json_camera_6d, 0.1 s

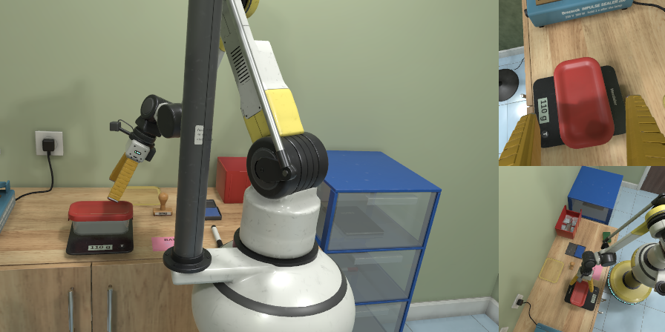R -380 68 1236, -53 83 18, -25 -35 90, 111. Camera 1378, 11 -94 -34
{"arm": {"position": [-0.380, 0.068, 1.236], "rotation": [-0.813, -0.431, -0.392, -0.248, -0.352, 0.902], "gripper": 0.111}}

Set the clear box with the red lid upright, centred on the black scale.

{"arm": {"position": [-0.363, 0.039, 1.228], "rotation": [-0.811, -0.433, -0.392, -0.247, -0.354, 0.902], "gripper": 0.111}}
